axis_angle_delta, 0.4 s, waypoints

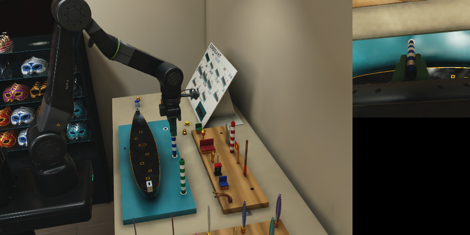R 498 54 136, 0 0 -100, -1 -100 0, 15. Base. Camera 353 -1007 805, 13 86 -50, 98 -18 -5

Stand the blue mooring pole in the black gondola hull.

position: 0.0 0.0 -0.8; rotation: 0.39 -0.92 0.03 0.1; gripper: 0.0
